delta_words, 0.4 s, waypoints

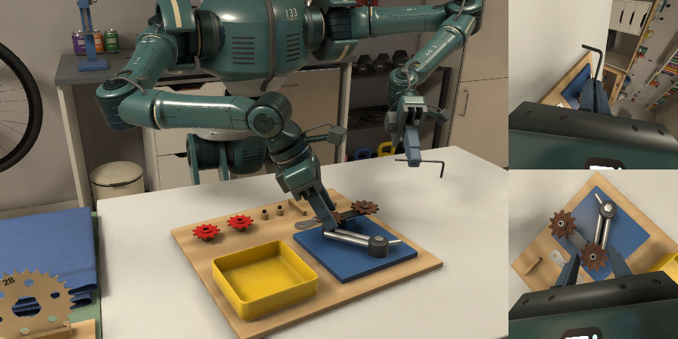R 127 399 697, 50 87 -5, -10 0 -99, 50. L 308 345 814, -8 49 -87, -4 -87 -49, 3. Base. Camera 1271, 0 41 91, 100 1 0

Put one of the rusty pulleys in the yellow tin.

R left 5 up 19 near 7 tipaway 0 close 9 L right 0 tipaway 0 close 3 B500500500
